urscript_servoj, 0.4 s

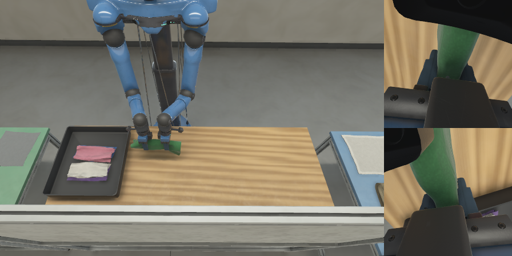R joints -21 11 106 -4 -107 -68, 497 -68 139, 18 1 -98, 98 -4 18, 32. L joints -23 11 106 -4 -107 -71, 496 58 140, 19 0 -98, -98 4 -19, 32. Torso joints 786. Base. Camera 1092 206 1278, -54 0 -84, -1 100 1
servoj([-0.3708, 0.1875, 1.8464, -0.0618, -1.8645, -1.1831]) # right
rq_move(169) # right
servoj([-0.3975, 0.1914, 1.8420, -0.0741, -1.8588, -1.2446]) # left
rq_move(167) # left
set_torso([0.786])
set_base([0.000, 0.000, 0.0000])

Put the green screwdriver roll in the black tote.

servoj([-0.4033, 0.1515, 2.0261, -0.1071, -1.9197, -1.1809]) # right
rq_move(193) # right
servoj([-0.4332, 0.1539, 2.0211, -0.1251, -1.9117, -1.2354]) # left
rq_move(193) # left
set_base([0.000, 0.000, 0.0002])
